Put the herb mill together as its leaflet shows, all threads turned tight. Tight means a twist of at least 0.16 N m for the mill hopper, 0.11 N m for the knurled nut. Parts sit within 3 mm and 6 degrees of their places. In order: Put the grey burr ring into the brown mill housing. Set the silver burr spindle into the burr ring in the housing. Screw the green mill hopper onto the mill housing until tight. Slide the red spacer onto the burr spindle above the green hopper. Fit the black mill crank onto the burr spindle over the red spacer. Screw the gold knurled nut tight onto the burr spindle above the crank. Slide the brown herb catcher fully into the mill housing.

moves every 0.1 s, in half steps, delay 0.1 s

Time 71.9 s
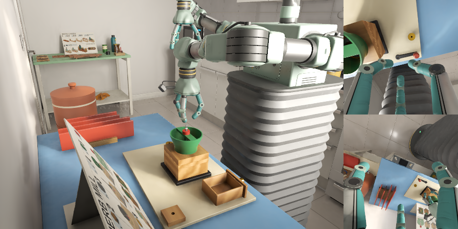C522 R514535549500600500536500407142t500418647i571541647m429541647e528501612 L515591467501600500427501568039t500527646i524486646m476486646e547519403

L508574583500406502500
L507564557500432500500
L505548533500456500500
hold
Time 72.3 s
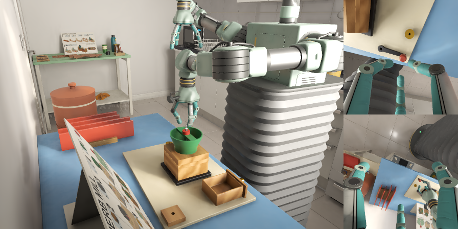C522 R513535549500600500536500407142t500418647i571541647m429541647e528501612 L516603480500600500403500525039t500527646i524486646m476486646e541532414

hold
hold
hold
hold
L500514500
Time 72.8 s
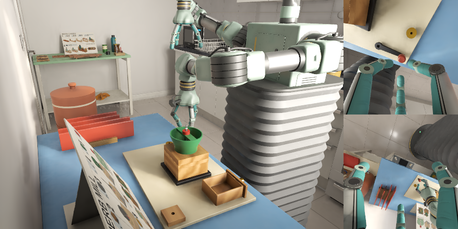C522 R514535549500600500536500407142t500418647i571541647m429541647e528501612 L516606481500600500402500518039t500527646i524486646m476486646e540535416

L498530500500498502500e499530508
L498548498e501542506
L498554498e504546504
L500552498
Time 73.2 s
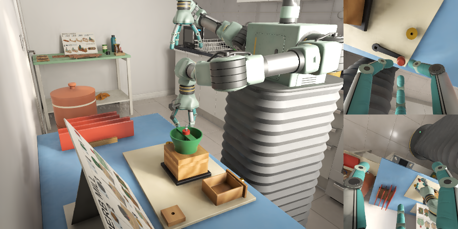C522 R514535549500600500536500407142t500418647i571541647m429541647e528501612 L515611481500600500402500518039t500527646i524486646m476486646e540538417

L502546500
L502530500
L504516498
hold
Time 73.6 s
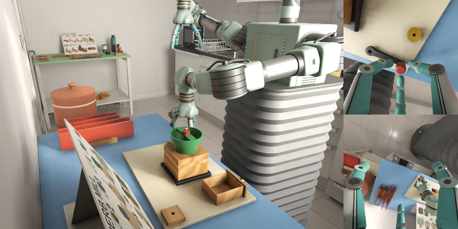C522 R514535549500600500536500407142t500418647i571541647m429541647e528501612 L515618482500600500402500518039t500527646i524486646m476486646e541544417

hold
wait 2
Lt500492500i493504500m506504500
Lt500489500i490505500m509505500
Lt500488500i490506500m509506500
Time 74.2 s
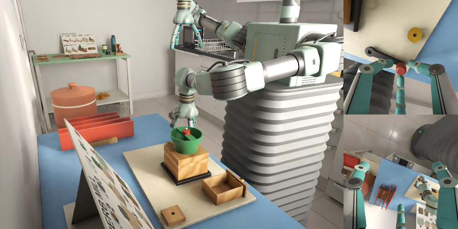C522 R514535549500600500536500407142t500418647i571541647m429541647e528501612 L515618481500600500402500518037t500526646i523487646m477486646e541544417

Lt500495500i496502500m509505500
Lt500501500i501500500m504502500
Lt500491495i488507493m511506494
Lt500482490i478513486m519511487
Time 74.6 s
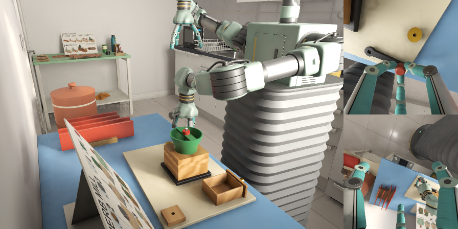C522 R514535549500600500536500407142t500418647i571541647m429541647e528501612 L515618481500600500402500518021t500518647i517490647m484491647e541544417

Lt500480490i475514485m521512486
L502488498
L502472500t500482491
L502444498
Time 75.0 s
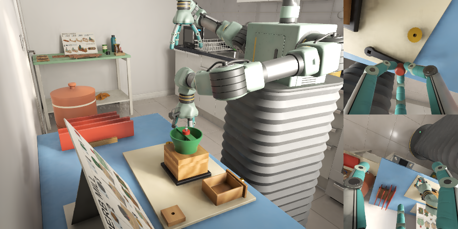C522 R513535549500600500536500407142t500418647i571541647m429541647e528501612 L515618481500600500402500518018t500516646i515491646m486492646e541544417

L502416498
L499386488
L494362477500498500500t500480489i474515482m523513484
L488350457t500478487i471517479m526515481
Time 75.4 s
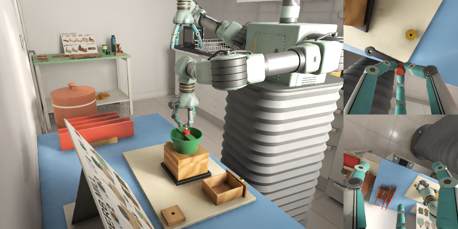C522 R514535549500600500536500407142t500418647i571541647m429541647e528501612 L515605481500600500402499518017t500516646i515491646m486492646e540537416

L482348436500496500500t500476485i469518476m528516478
L476356415500496500500
L469368399500494500500t500476486
L466386388
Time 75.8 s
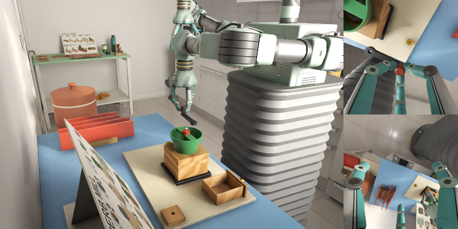C522 R514535549500600500536500407142t500418647i571541647m429541647e528501612 L511582471499600500401499516017t500515645i515491646m486492645e543521409

L463410380
L466444390500498500500
L474482413
L485506446
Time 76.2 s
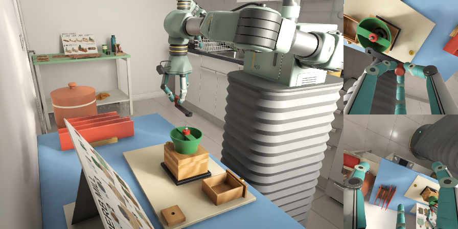C522 R514535549500600500536500407142t500418647i571541647m429541647e528501612 L505569453499600500401499514017t500515645i515491646m486492645e550509400

L494512473498498500500
hold
hold
hold
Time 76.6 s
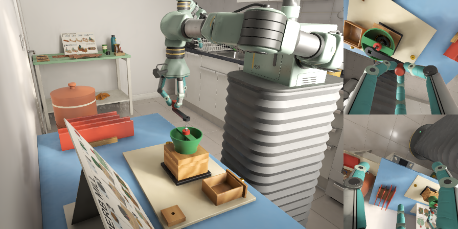C522 R513535549500600500536500407142t500418647i571541647m429541647e528501612 L503571448500600500401500513017t500515645i515491646m486492645e552510397

L504498498
L504500498
L504508500498504500500
L506518503496508500500
L508526505496508502500
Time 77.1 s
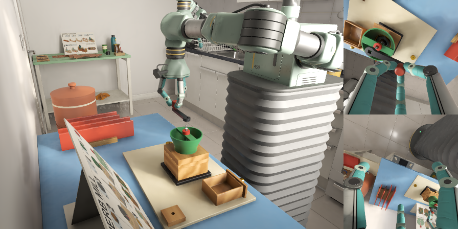C522 R514535549500600500536500407142t500418647i571541647m429541647e528501612 L503571448500600500401500513017t500515645i515491646m486492645e552510397

L508528505496506502500
L506528503
L504526500
L504526498
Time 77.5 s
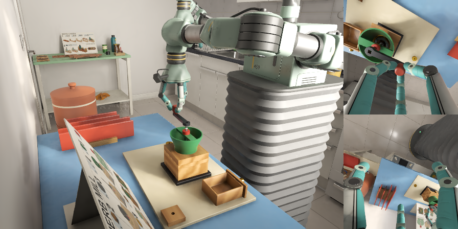C522 R513535549500600500536500407142t500418647i571541647m429541647e528501612 L504576449499600497401500517017t500515645i515491646m486492645e551512398

L502524498
L502516498
hold
Lt501477486i469519475m529516478
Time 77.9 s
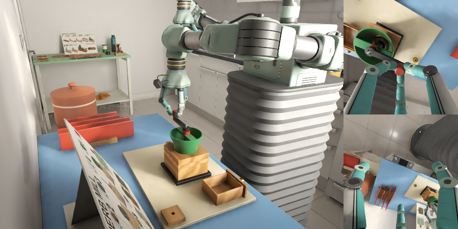C522 R514535549500600500536500407142t500418647i571541647m429541647e528501612 L504580449499600497401500517017t500515645i515491646m486492645e551515398

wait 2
Lt500488494i483511490m516509491
Lt500499500i499500500m501500500
Lt500501500i501499500m499499500
Lt500502500i502499500m498499500
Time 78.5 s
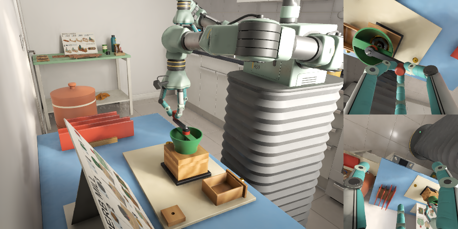C522 R514535549500600500536500407142t500418647i571541647m429541647e528501612 L504580449499600497401500517019t500516646i516491646m485491646e551515398

Lt500503499i502499499m498499499
Lt500508500i506496500m493496500
Lt500512500i508495500m490494500
hold
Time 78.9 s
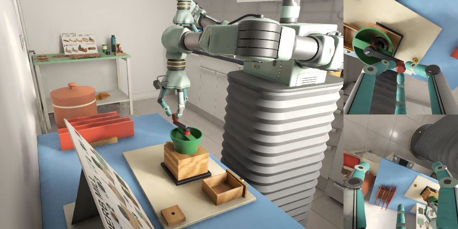C522 R514535549500600500536500407142t500418647i571541647m429541647e528501612 L504580449499600497401500517027t500521646i519489646m482489646e551515398

Lt500505500m495497500
hold
L504488500
L504474500
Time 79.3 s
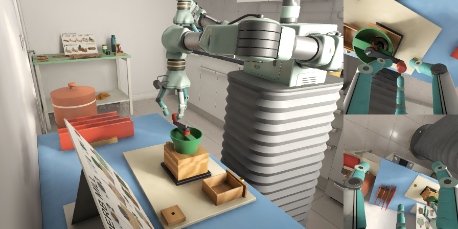C522 R514535549500600500536500407142t500418647i571541647m429541647e528501612 L504580449499600497401500517044t500530646i526485646m474485646e551515398

L512456503
L525440510e506472501
L540460528
L549506555
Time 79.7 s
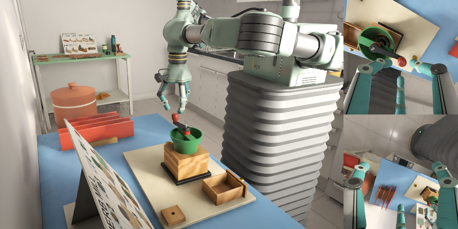C522 R513535549500600500536500407142t500418647i571541647m429541647e528501612 L506574450499600497401500517044t500530646i526485646m474485646e551512398

L542562572502500498500
L525604581
L503626577504500498500
L483636571
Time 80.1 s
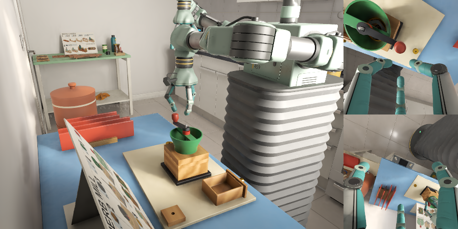C522 R514535549500600500536500407142t500418647i571541647m429541647e528501612 L511583461500600498401500517044t500530646i526485646m474485646e548517401

L468632561504500500500
L453622550
L447598535
L446568519
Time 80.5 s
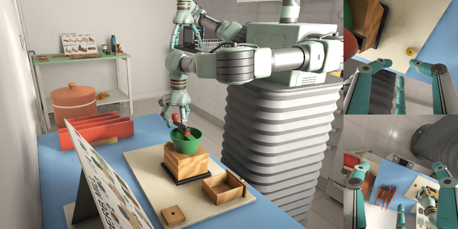C522 R513535549500600500536500407142t500418647i571541647m429541647e528501612 L506604470500600499401501517044t500530646i526485646m474485646e542531410

L457538506
hold
L490502497502500500500
L500498498
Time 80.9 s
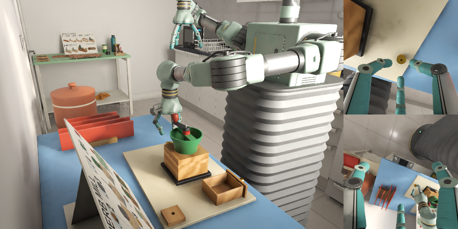C522 R513535549500600500536500407142t500418647i571541647m429541647e528501612 L499611472500600499401500517044t500530646i526485646m474485646e540538417

hold
hold
L502510500
L502524500500500502500
L502540500
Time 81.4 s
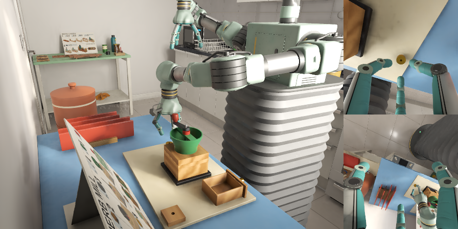C522 R514535549500600500536500407142t500418647i571541647m429541647e528501612 L499611472500600500401500517044t500530646i526485646m474485646e540538417

L502548500
L502548498
L502542498
L504528498
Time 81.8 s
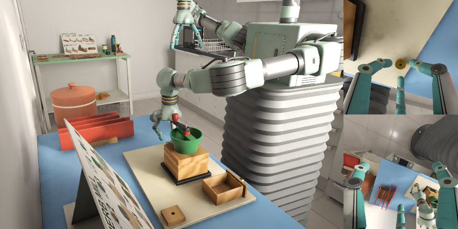C522 R514535549500600500536500407142t500418647i571541647m429541647e528501612 L498618472500600500401500517044t500530646i526485646m474485646e540543418

hold
hold
hold
hold
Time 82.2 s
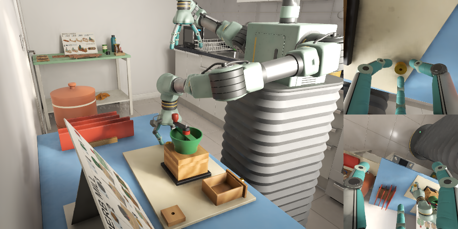C522 R514535549500600500536500407142t500418647i571541647m429541647e528501612 L498622472500600500401500517044t500530646i526485646m474485646e541545418

Lt500493500i493504500m506504500
Lt500489500i490506500m509505500
Lt500489500i490506500m509505500
Lt500491501i496503500m509505501
Lt500501501m503502501
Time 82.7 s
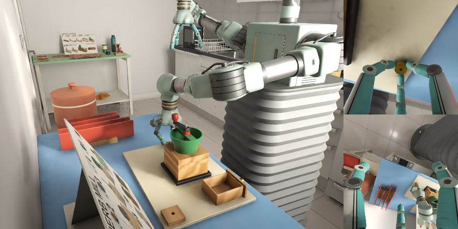C522 R514535549500600500536500407142t500418647i571541647m429541647e528501612 L499622472500600500401500517027t500521646i518489647m480489646e541545418

Lt500499500i498502499m501501500
Lt500493496i489506495m507505495
Lt500486493i482510491m514509491
L502490500t500485493i481510490m517510490
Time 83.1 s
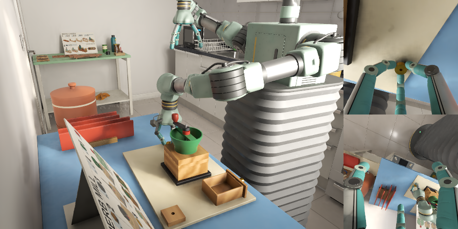C522 R514535549500600500536500407142t500418647i571541647m429541647e528501612 L499622472500600500401500517023t500520647i517490647m483490647e541545418

L502478500i482510490
R503504490498498500500 L502454500i483510490m517509490
R502514474496494500500 L502432498t500486493i483511490m518510490
R499532448490486499500 L502402498500498500500i482511489
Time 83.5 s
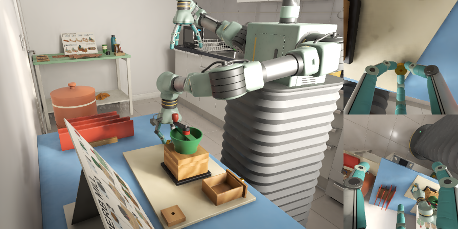C522 R513535548500600500536500407142t500418647i571541647m429541647e528501612 L498620472500600500401500517021t500518646i515491646m483491646e540544418

R493550419484478499500 L502376498500492500500t500485493i481511489m519511489
R490568395476468500500 L505356494500468500500
R487580376470460499500 L507348489500428500500e503422486
R488588368464454503500 L512354479500392500500
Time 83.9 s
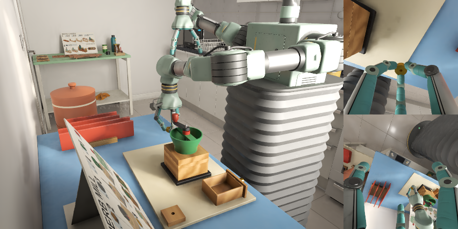C522 R512542538501600493545493411142t500418647i571541647m429541647e522504608 L498603472499600500401499512021t500518646i515491646m483490646e540532416

R488590364459450504500 L515366465500368500500
R488592364457448506500 L521386450500358500500
R489592362455448510500 L526404436500356498500
R489592362457448512500 L531426423500354498500
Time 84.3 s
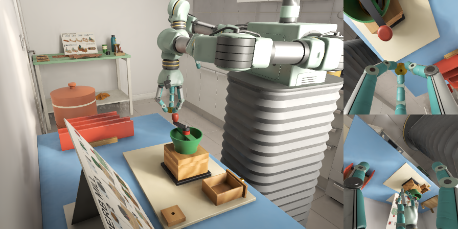C522 R509556517504597475567478429142t500418647i571541647m429541647e513513600 L500581468499600500413499452021t500518646i515491646m483491646e542522411

R487592362456452516500 L534446411500354500500
R486588366460456516500 L537466401500354500500
R488586372462462517500 L540484393500354500500
R490574389470470515500e472570437 L540498389500360500500
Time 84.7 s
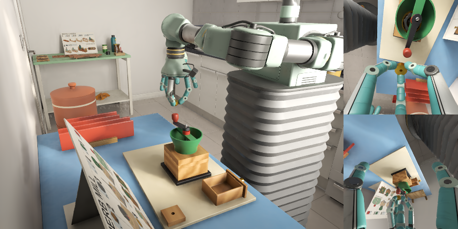C522 R507571495507589455584470455142t500418647i571541647m429541647e506526591 L504571455500600500473500404021t500518646i515491646m483491646e548520400

R492558413479478512500e479554448 L540512389500368500500
R495538441485488509500e486530459 L537518399500388500500
R497520468e492518475 L532520419500416500500
L523516444500446500500
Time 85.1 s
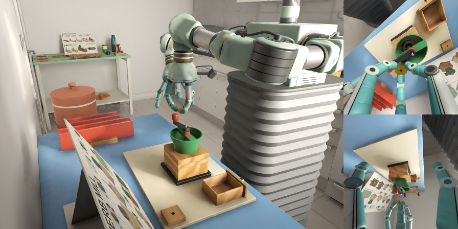C522 R505581479509583444591471472142t500418647i571541647m429541647e502535582 L510572438500600500544500410021t500518646i515491646m483491646e557525387

L515508471500472500500
L507502489
hold
hold
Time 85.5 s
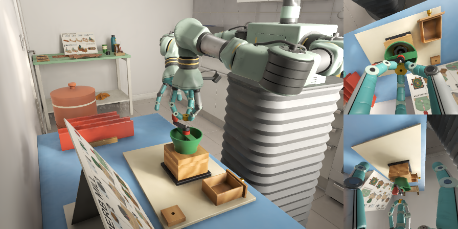C522 R505582477509582443592471473142t500418647i571541647m429541647e502536581 L513575431500600500564500423021t500518646i515491646m483491646e562529382

hold
R505510492502498500500 L502506500500500498500
R506522482 L504514502
R506536474 L504522502498500496500
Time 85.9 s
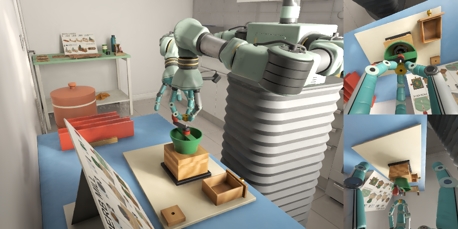C522 R505583477509582443592471473142t500418647i571541647m429541647e502536581 L512575430500600500564500424021t500518646i515491646m483491646e562529382

R507540470 L502522502
R507538472 L502516502
R506530478 L502510502
R506524482 L504504500
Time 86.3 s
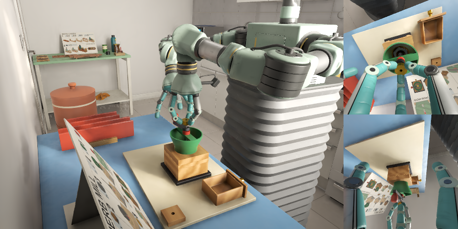C522 R505589473509582444592471473142t500418647i571541647m429541647e500540577 L512579431502600499564498424021t500518646i515491646m483491646e561530383

R507520485
R505520484
R505518486 L504498500
R503514490 L504500502
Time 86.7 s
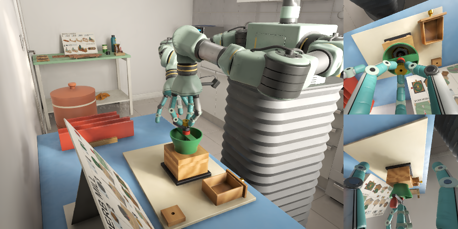C522 R506593470509582444592471473142t500418647i571541647m429541647e500542574 L513579431502600499564498424021t500518646i515491646m483491646e561531383

L502500504
R502500498
L500498502
L502498498
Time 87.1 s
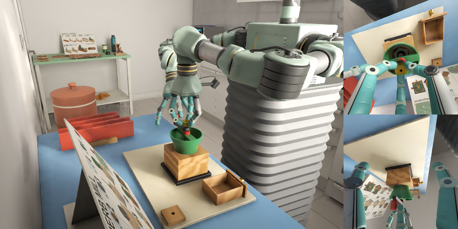C522 R506595469509582444592471473142t500418647i571541647m429541647e500544573 L512580431502600499564498423021t500518646i515491646m483491646e561531383

Lt500485492i481509489m519511488
L504502498
L504506500
hold
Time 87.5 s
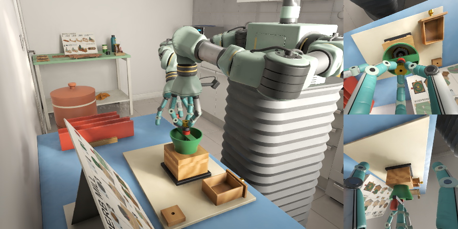C522 R506594469509582444592471473142t500418647i571541647m429541647e500544573 L513580431502600499564498423021t500517646i515490646m483490646e561531383

hold
hold
L502500500500534500500
L502500498500570500500
L502500498500610500500i482511490m520510489
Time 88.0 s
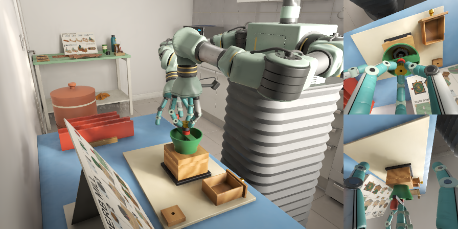C522 R506594469509582444592471473142t500418647i571541647m429541647e500544573 L513581431502600499563498422021t500517646i515490646m483491646e561532383

L502500498500636500500e500476500
L500500498500650500500
L500500498500656500500
L500500498500658500500
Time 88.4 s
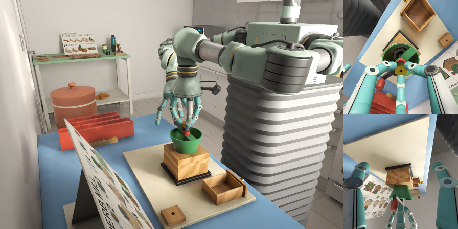C522 R506594469509582444592471473142t500418647i571541647m429541647e500544573 L513581431501600498502498400021t500517646i515490646m483491646e562528382

L500498500500658500500
L500498500500658500500
L500500500500660500500
L500500500500660500500t500486493m521510488
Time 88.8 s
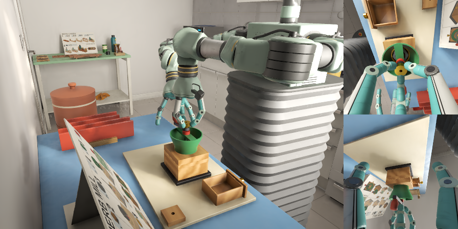C522 R506594469509582444592471473142t500418647i571541647m429541647e500544573 L512581430500600498426499433021t500517645i515490646m483490646e563522382

L500500502500660500500
L500500502500658500500
L500500502500658500500
L500500502500658500500
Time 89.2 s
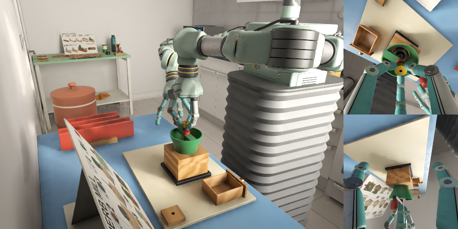C522 R506594469509582444592471473142t500418647i571541647m429541647e500544573 L512581430499600499401499512021t500517646i515490646m483490646e563517382

L500498502500660500500
L502498502502660500500
L502500502502660500500
L502500504502660500500
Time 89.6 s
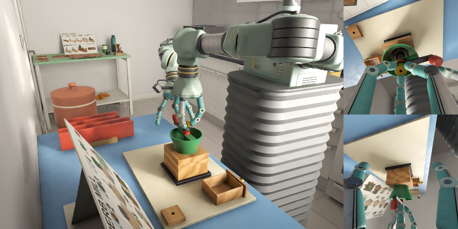C522 R506594469509582444592471473142t500418647i571541647m429541647e500544573 L512581431499600500445499583021t500517646i515490646m483490646e564513383

L502500504500658500500
L504498502500658500500i483512489
L504500502500660500500
L504500502502660500500
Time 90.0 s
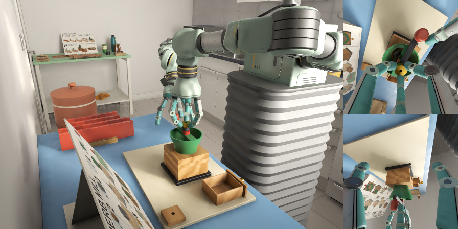C522 R506594469509582444592471473142t500418647i571541647m429541647e500544573 L512581431500600501527499596021t500517646i515490646m483490646e564509384

L504500502502658500500
L504498500502642500500
L504498500500622500500
L504498500500582500500
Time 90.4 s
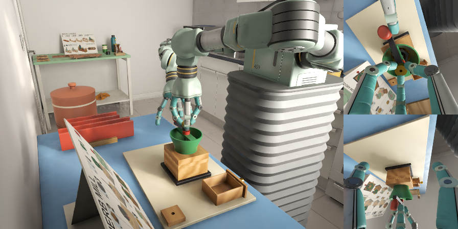C522 R506594469509582444592471473142t500418647i571541647m429541647e500544573 L512581431501600502590498543020t500518646i515491646m483490645e563506385

L504498502500546500500
hold
hold
L502498500
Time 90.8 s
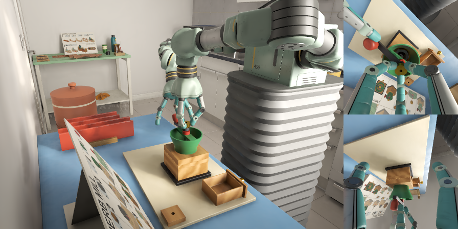C522 R506594469509582444592471473142t500418647i571541647m429541647e500544573 L512581431502600501600498509020t500518646i515491646m483490645e563505385

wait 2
L502500500t500493497i491506496m511505495
Lt500499500i499500500m501500500
Lt500501500i501499500m499499500
Lt500502500i502499500m498499500
Lt500504500i503499500m497498500
Lt500506500i506497500m495497500
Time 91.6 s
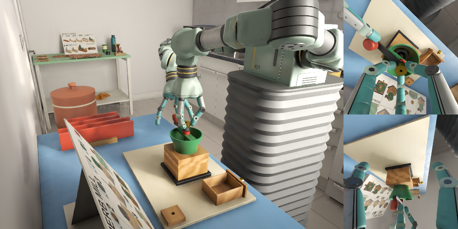C522 R506594469509582444592471473142t500418647i571541647m429541647e500543573 L512581431502600501600498509025t500520646i517490646m481489646e563505385

Lt500506500i506497500
Lm498498500
hold
hold
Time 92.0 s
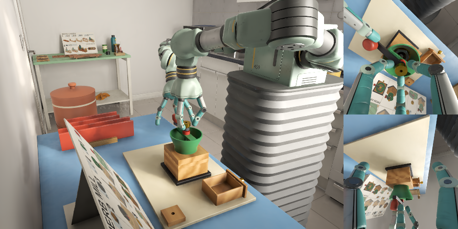C522 R506594469509582444592471473142t500418647i571541647m429541647e500543573 L512581431502600501600498509037t500526646i523487646m477487646e563506385

L502498500500482500500
L502498500500452500500
L502496500500414500500
L504496500500382502500
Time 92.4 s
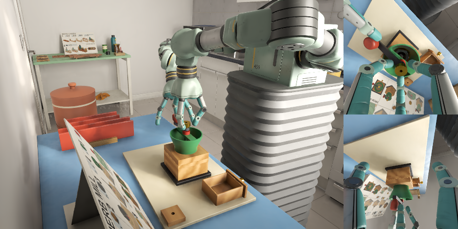C522 R506594469509582444592471473142t500418647i571541647m429541647e500543573 L512581431502600501599498516038t500527646i523486647m477486646e563506385

L504496500498362500500m499500501
L504498500498352500500
L502496500498348500500
L502498500500346500500
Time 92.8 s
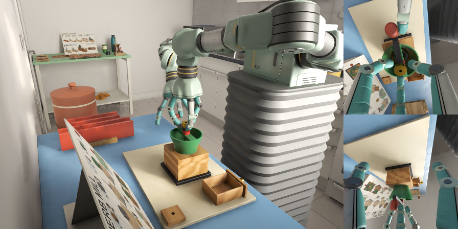C522 R506594469509582444592471473142t500418647i571541647m429541647e500543573 L512581431500600501567499574038t500527646i523486647m476486647e564508384

L502498500500346500500e499528494
L502498500500346502500
L504498500498346500500
L504496500498346500500
